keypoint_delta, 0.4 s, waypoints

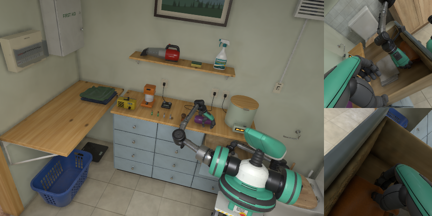R 616 1285 1290, 14 97 -18, -96 18 21, 3, tips 17 41 123, 21 59 126, 3 58 126, -13 51 121, -28 54 109. L 472 1002 1412, 0 100 1, -98 0 18, 43, tips 15 -18 124, 21 -76 125, 4 -76 125, -12 -77 122, -28 -79 109. Base. Camera 2011, 5 52 85, 99 -10 0

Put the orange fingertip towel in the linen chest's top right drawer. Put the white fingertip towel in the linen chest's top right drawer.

R469519512501499494509498492t501527487i499482493m501490495r500501500l500500500 L500500500495500501504500499t500500500i500501500m500500500r500500500l500501500 B500500500
